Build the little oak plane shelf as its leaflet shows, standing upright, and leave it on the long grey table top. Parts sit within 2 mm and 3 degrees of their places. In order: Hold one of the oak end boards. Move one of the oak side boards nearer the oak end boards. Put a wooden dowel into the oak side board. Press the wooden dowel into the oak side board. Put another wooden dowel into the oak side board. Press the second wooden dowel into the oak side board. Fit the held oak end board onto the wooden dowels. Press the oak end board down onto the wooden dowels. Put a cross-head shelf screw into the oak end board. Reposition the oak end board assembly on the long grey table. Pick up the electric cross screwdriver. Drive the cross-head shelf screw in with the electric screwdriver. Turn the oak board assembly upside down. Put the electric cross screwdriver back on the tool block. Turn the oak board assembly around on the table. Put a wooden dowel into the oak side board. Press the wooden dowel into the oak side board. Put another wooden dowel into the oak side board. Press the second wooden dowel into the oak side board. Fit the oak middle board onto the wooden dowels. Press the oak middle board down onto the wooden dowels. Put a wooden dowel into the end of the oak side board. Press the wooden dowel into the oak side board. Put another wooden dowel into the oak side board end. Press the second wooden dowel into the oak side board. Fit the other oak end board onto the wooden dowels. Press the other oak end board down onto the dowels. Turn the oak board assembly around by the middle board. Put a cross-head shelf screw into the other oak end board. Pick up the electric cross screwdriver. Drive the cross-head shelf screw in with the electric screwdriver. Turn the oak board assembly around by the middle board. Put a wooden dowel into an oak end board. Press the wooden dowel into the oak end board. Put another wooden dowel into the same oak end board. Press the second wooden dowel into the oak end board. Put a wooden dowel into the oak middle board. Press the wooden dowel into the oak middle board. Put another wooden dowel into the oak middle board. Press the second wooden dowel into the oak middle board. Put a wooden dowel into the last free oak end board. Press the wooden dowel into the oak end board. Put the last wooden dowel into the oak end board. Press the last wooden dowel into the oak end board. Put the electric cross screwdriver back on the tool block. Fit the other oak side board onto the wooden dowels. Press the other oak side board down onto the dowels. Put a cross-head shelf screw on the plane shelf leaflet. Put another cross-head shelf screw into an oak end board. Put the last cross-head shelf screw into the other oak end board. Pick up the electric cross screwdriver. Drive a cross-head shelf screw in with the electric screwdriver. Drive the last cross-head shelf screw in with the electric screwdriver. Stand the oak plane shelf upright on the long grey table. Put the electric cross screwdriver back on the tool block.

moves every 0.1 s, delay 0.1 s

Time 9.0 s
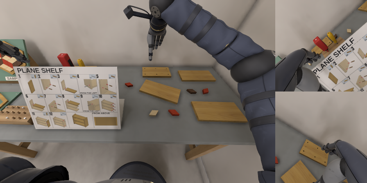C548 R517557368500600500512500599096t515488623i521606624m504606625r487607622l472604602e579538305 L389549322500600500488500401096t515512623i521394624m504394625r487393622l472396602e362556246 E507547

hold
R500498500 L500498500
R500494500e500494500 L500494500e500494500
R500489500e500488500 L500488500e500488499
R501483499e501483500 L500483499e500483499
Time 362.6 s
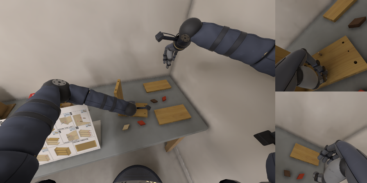C547 R541575373500600500497500600031t515523624i521570626m504570625r487570621l472572610e605536298 L491657345500600500508500400000t515462625i523450626m506446625r490459563l479461557e424568313 E500547

Lt500503500i500498500m500497500
Lt500504500i500496501m500495500
Lt500507500i499489501m500493500r500500501l500500501
Lt500504500i500487500m500495500r500500502
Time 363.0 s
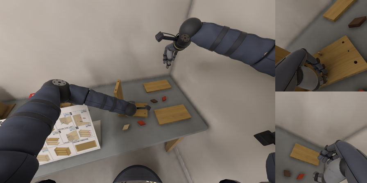C547 R541575373500600500497500600031t515523624i521570626m504570625r487570621l472572610e605536298 L491657345500600500508500400006t515465625i523446626m506442625r490459563l479461557e424568312 E500547

Li500491499l500500502
Li501498499
Lr500501501
hold
hold
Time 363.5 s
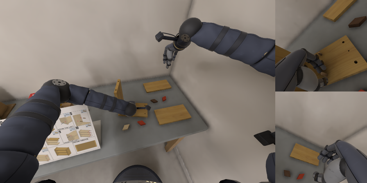C547 R541575373500600500497500600031t515523624i521570626m504570625r487570621l472572610e605536298 L491657345500600500508500400016t515469625i524437625m506438625r490460566l478461559e424568313 E500547

L500491504
L500485507
L499491509
L499503509
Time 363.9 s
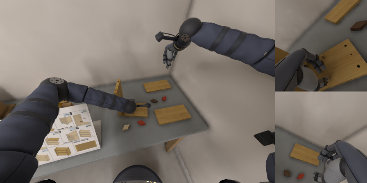C547 R541575373500600500497500600031t515523624i521570626m504570625r487570621l472572610e605536298 L491654348500600500508500400016t515469625i524438625m506438625r490460566l478461559e423566313 E500547

L499509506
L500511502e506504501
L499515501t501498500
L499516502
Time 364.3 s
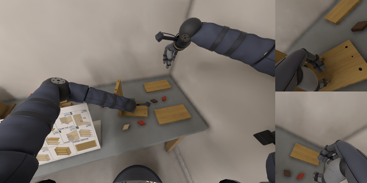C547 R541574373500600501497499600031t515523624i521570626m504570625r487570621l472572610e605536299 L491655350500600500508500400018t513470624i524438625m506438625r490460566l478461559e424566314 E500547

L499515502t502497500
L498514501t503497500
Lt504496500
Lt505496500
hold
Lt506496500
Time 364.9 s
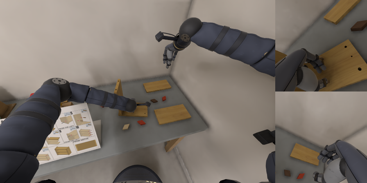C547 R541574373500600501497499600031t515523624i521570626m504570625r487570621l472572610e605536299 L491656351500600500508500400017t513470624i524438625m506438625r490460566l478461559e424567314 E500547

L497511501t506495500
L498497501
L499480501t505495500
L502460504501502500500e491473501
L502448504501504500500t498501500e491463501
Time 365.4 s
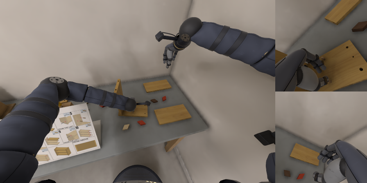C547 R541574373500600500497500600031t515523624i521570626m504570625r487570621l472572610e605536297 L491652350500600499508499400013t518466624i524438625m506438625r490460566l478461559e423564313 E500547

L503445504500505500500t497503500e491463500
L503446506500505500500t497503500e490465497
L503446508500505500500e492467496
L502447508499505501500t499501500e493469495
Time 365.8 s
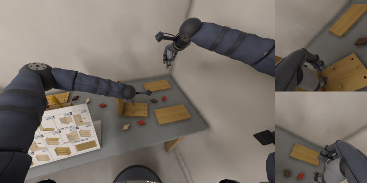C547 R541574373500600500497500600031t515523624i521570626m504570625r487570621l472572610e605536298 L492629353500600500501500400015t516468624i524438625m506438625r490460566l478461559e419549313 E500547

L500446508500505500500e492468493
L497447505500505500500e490471491
L488449503500504500500e482474487
L476454503500503500500e475478483
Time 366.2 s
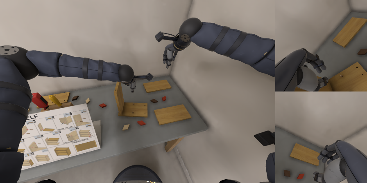C547 R541575373500600500497500600031t515523624i521570626m504570625r487570621l472572610e605536298 L492605356500600500494500400016t515468624i524438625m506438625r490460566l478461559e415535309 E500547

L464462502e467483478
L456469499
L452476498
L449482498
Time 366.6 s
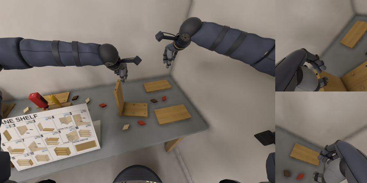C547 R541574373500600500497500600031t515523624i521570626m504570625r487570621l472572610e605536298 L477587356500600501491501400016t515468624i524438625m506438625r490460566l478461559e401527300 E500547

L447490498e463503469
L447495498
L446498498
L447499498
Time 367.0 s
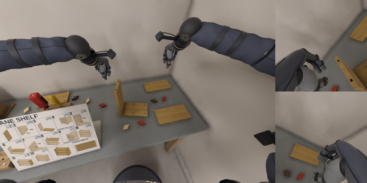C547 R541574373500600500497500600031t515523624i521570626m504570625r487570621l472572610e605536298 L454582355500600500491500400016t515468624i524438625m506438625r490460566l478461559e384529286 E500547

L453500499
L462500499e484507477
L479500499
hold
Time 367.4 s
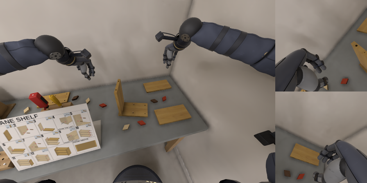C547 R541574373500600500497500600031t515523624i521570626m504570625r487570621l472572610e606536298 L434582355500600500491500400016t515468624i524438625m506438625r490460566l478461559e373535274 E500547

hold
hold
L500500500
Re499511503
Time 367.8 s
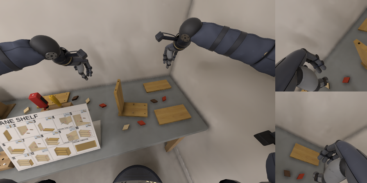C547 R541575373500600500497500600031t515523624i521570626m504570625r487570621l472572610e605536298 L432582354500600500491500400016t515468624i524438625m506438625r490460566l478461559e372535273 E500547

Re498524506
Re496531508
Re495529507
Re492528507
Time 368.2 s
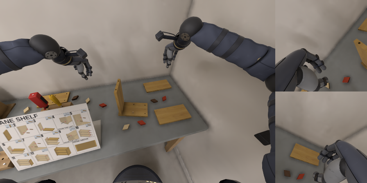C547 R541574373500600500497500600031t515523624i521570626m504570625r487570621l472572610e605545300 L432582354500600500491500400016t515468624i524438625m506438625r490460566l478461559e373535273 E500547

Re490529507
Re487535509
Re484543510
Re482547511
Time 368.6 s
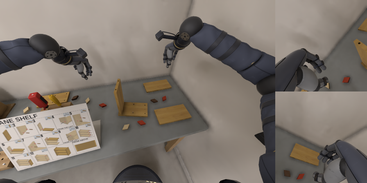C547 R541574373500600500497500600031t515523624i521570626m504570625r487570621l472572610e604548301 L432581354500600500491500400016t515468624i524438625m506438625r490460566l478461559e373535273 E500547

Re481549511
Re480551511
Re479552511
Re479552511
Re480552512
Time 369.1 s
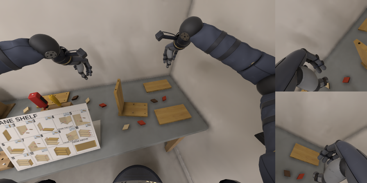C547 R541574373500600500497500600031t515523624i521570626m504570625r487570621l472572610e604548301 L432581354500600500491500400016t515468624i524438625m506438625r490460566l478461559e373535273 E500547

Re480552512
Re480552512
Re480552512
Re480552512
Re480552512
Re480552512 L500500500
Re479552511
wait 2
Re499504501
Re496516504
R500500500e492525505
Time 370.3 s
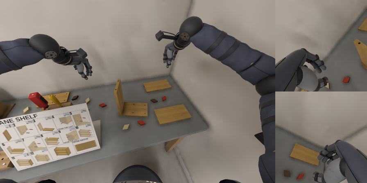C547 R541574373500600500497500600031t515523624i521570626m504570625r487570621l472572610e604549301 L432581355500600500491500400016t515468624i524438625m506438625r490460566l478461559e373535273 E500547

Re490526506
Re488526506
Re485528506
Re482529506
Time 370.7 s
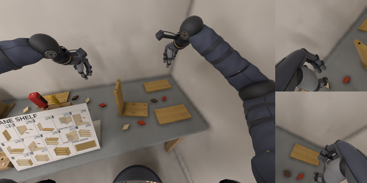C547 R541573373499600500497500600031t515523624i521570626m504570625r487570621l472572610e600560303 L432581354500600500491500400016t515468624i524438625m506438625r490460566l478461559e373535273 E500547

Re482526505
Re480524505
R500500500500500499500e477524505
Re480520503
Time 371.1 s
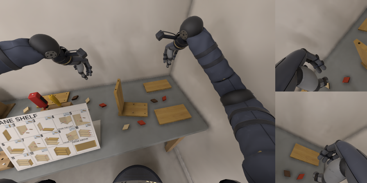C547 R541574373499600500497500600031t515523624i521570626m504570625r487570621l472572610e592572305 L432581354500600500491500400016t515468624i524438625m506438625r490460566l478461559e373535273 E500547

hold
hold
hold
B501500500
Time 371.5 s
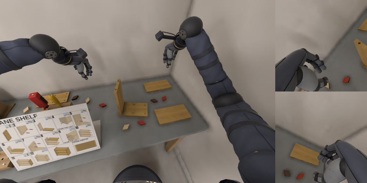C547 R541574373500600500497500600031t515523624i521570626m504570625r487570621l472572610e587577306 L432581355500600500491500400016t515468624i524438625m506438625r490460566l478461559e373535273 E500547

B509500500
B523500500
B537500495
B546499490
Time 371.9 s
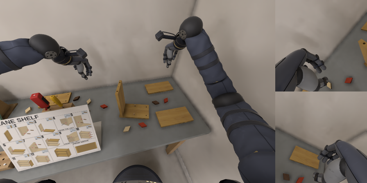C547 R541573373500600501497499600031t515523624i521570626m504570625r487570621l472572610e587577306 L432581355500600501491501400016t515468624i524438625m506438625r490460566l478461559e373535273 E500547

B547499490
B541498491
B529498493
B514499496
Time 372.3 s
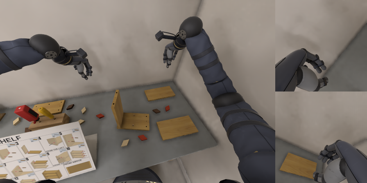C548 R541575372500600499497501600031t515523624i521570626m504570625r487570621l472572610e587577302 L432582354500600499491499400016t515468624i524438625m506438625r490460566l478461559e372535268 E500547

hold
hold
hold
hold
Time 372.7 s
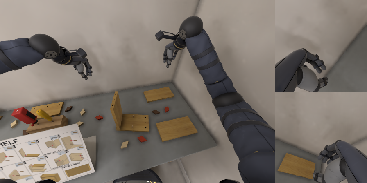C547 R541573373500600501497499600031t515523624i521570626m504570625r487570621l472572610e587577308 L432581355500600501491501400016t515468624i524438625m506438625r490460566l478461559e373535274 E500547

hold
hold
hold
hold
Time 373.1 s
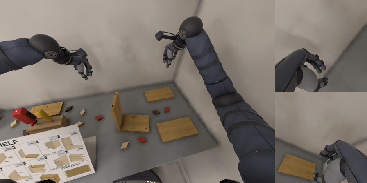C547 R541574373500600500497500600031t515523624i521570626m504570625r487570621l472572610e587577305 L432582354500600500491500400016t515468624i524438625m506438625r490460566l478461559e373535272 E500547

hold
B500500500
Rt500495501i500508500m500503500r500501500
Rt500476501i500528497m500518500r500510501l500504500
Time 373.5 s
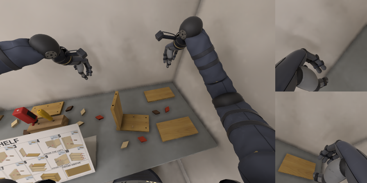C547 R541574373500600500497500600032t515523624i521570626m504570625r487570621l472572610e587577306 L432581354500600500491500400016t515468624i524438625m506438625r490460566l478461559e373535273 E500547

Rt499458494i500545490m500539495r500529499l499514499
Rt500452485i500547483m500545489r500547490l496536489
Rt498464482i500532484m500537486r501544485l496543479
Rt499482487l497534477
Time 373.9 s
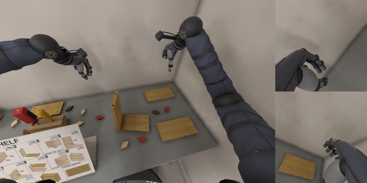C547 R541574373500600500497500600096t514476617i521620613m504613618r487609617l470599604e587577306 L432581355500600500491500400016t515468624i524438625m506438625r490460566l478461559e373535273 E500547

Rt501493492m500512492r500514491l501517485
Rt502498497r500507495l501507492
R500501500
R501513503500499500500
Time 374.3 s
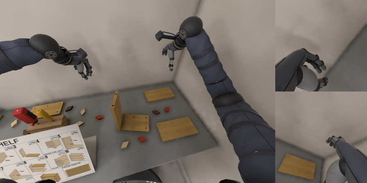C547 R541574373500600500497500600096t515464606i521629607m504630608r488630605l469624584e587577306 L432581354500600500491500400016t515468624i524438625m506438625r490460566l478461559e373535273 E500547

R502529506500498500500
R504540509499497500500
R504546511499496500500
R503548511500496500500
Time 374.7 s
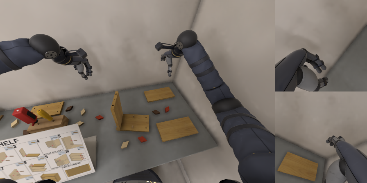C547 R542587376500600499493501600096t515464606i521629607m504630608r488631604l470623585e589582303 L432581354500600500491500400016t515468624i524438625m506438625r490460566l478461559e373535273 E500547

R503547511500496500500
R504547511500496500500
R504548511500497500500
R504548511500497500500
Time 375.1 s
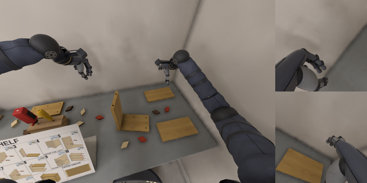C547 R544609381501600499487501599096t515464606i521629607m504630608r488631604l470623585e589591298 L432581355500600500491500400016t515468624i524438625m506438625r490460566l478461559e373535273 E500547

R503548511500496500500
R503547511500496500500
R503547511500496500500
R503547511500496500500
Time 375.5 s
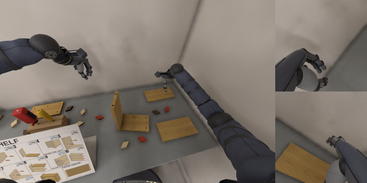C547 R545630386501600498481503598096t515464606i521629607m504630608r488631604l470623585e588598295 L432581354500600500491500400016t515468624i524438625m506438625r490460566l478461559e372535273 E500547

R503547511500497500500
R503541509500497500500
R502533507500497500500
R501518504
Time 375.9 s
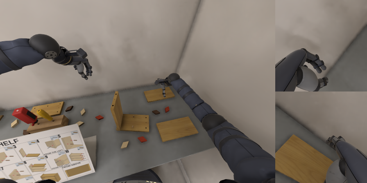C547 R547649390501600497476504597096t515464606i521629607m504630608r488631604l470623585e583601294 L432581354500600500491500400016t515468624i524438625m506438625r490460566l478461559e372535273 E500547

R501506501
R500500500
hold
R499500500
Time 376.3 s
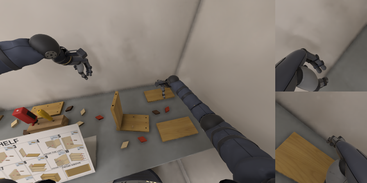C547 R547652391501600497475503597096t515464606i521629607m504630608r488631604l470623585e581602295 L432581355500600500491500400016t515468624i524438625m506438625r490460566l478461559e373535273 E500547

R500511500
R500524500
R500528500
R500525500
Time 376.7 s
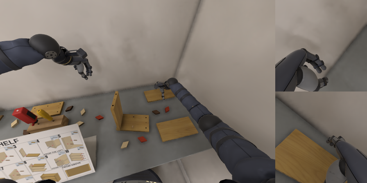C547 R547659391501600497475503597096t515464606i521629607m504630608r488631604l470623585e580603294 L432581355500600500491500400016t515468624i524438625m506438625r490460566l478461559e373535273 E500547

R500516500
hold
hold
hold
Rt500503503i500497503m500497503r500497503l501496504
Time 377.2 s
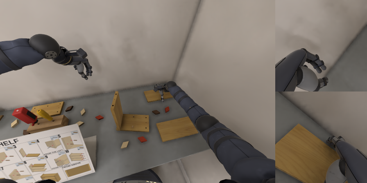C547 R547665391501600497475503597096t515464606i521629607m504630608r488631604l470623585e577604294 L432581355500600500491500400016t515468624i524438625m506438625r490460566l478461559e373535273 E500547

Rt500504505i500495505m500495505r500495504l502495506
Ri500496504r500495505l502494506
Rt500503503i500495504m500495504r500495504l501495505
Rt500503502i500494504m500495504r500495504l500495504
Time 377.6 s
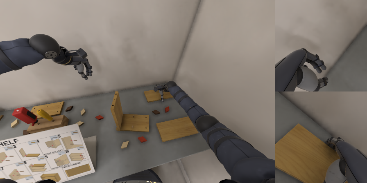C547 R547665391501600497475503597096t515468611i521625611m504626612r488626609l472617592e577604294 L432581354500600500491500400016t515468624i524438625m506438625r490460566l478461559e373535273 E500547

Rt500503502i500495504m500495504r500494504l500496504
Rt500503502i500500499m501500500r500495504l500495504
Rt500503502i500502499m500501499r500495504l500495504
Rt500503502r499500500l500495503
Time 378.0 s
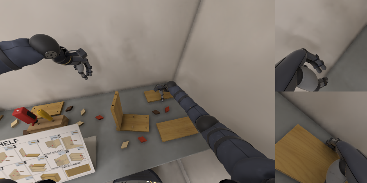C547 R547665391501600497475503597096t515472614i521622613m504622615r488621613l472611598e577604294 L432581354500600500491500400016t515468624i524438625m506438625r490460566l478461559e373535273 E500547

Rt500504503r500500499l500496503
Rt500504503l500495503
Rt500504503
Rt500503502l500497502
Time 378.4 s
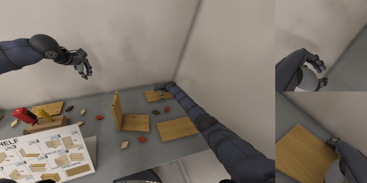C547 R547665391501600497475503597096t515477617i521624613m504623615r488621613l472604602e577604294 L432581354500600500491500400016t515468624i524438625m506438625r490460566l478461559e373535273 E500547

Rt500503501
Rt500503501
Rl500498501
Rl500497502
hold
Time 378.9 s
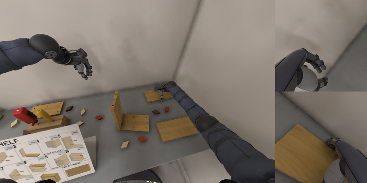C547 R547665391501600497475503597096t515481619i521624613m504623615r488621613l472602604e577604294 L432581354500600500491500400016t515468624i524438625m506438625r490460566l478461559e373535273 E500547

hold
Rl500496502
Rt500499499i500496502m500499500l499508495
Rt500507502i500492504m500497501l499515490
Rt500518505i500488506m500494502r500498501
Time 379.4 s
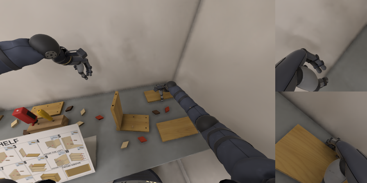C547 R547665391501600497475503597096t515481619i521623613m504623615r488621613l472599605e577604294 L432581355500600500491500400016t515468624i524438625m506438625r490460566l478461559e373535273 E500547

Rt501527506i499485506m500492503r500497502
Rt501523504
Rt501523504i499486505m500494502r500497501l500502498
Rr500496502
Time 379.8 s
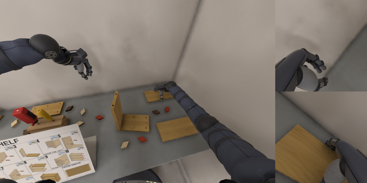C547 R547664391501600497475503597096t515489621i521618616m504619616r488619614l472611598e577604294 L432581355500600500491500400016t515468624i524438625m506438625r490460566l478461559e373535273 E500547

hold
Rr500498501
Rr500497501
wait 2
R500499499
R500497500
R500495500e504497501
R500492500
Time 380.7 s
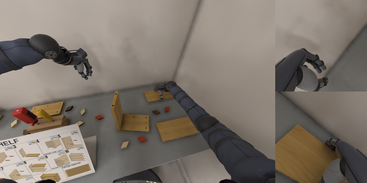C547 R547664391501600497475503597096t516488621i521618616m504619616r488618614l473610598e577604294 L432581354500600500491500400016t515468624i524438625m506438625r490460566l478461559e373535273 E500547

R500484501
R499475500500500501500t499523504i500486506r500498501
R496467496500501505500
R493465491499502511500
